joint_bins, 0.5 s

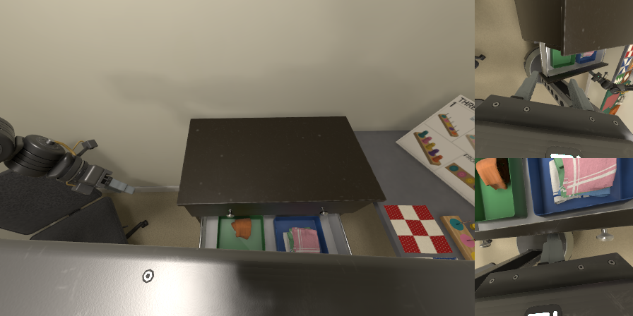R joints 4 42 -119 85 48 -26 -106, 92 -278 142, 39 26 -88, 16 -96 -21, 0. L joints 91 84 -109 129 -56 9 -58, 327 362 532, 1 -48 -88, -20 -86 47, 60. Torso joints 934. Base. Camera 118 2 1054, 54 2 -84, 4 -100 0

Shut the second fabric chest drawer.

131 125 133 123 133 129 124 0 128 128 128 128 128 128 128 139 128 128 128 128
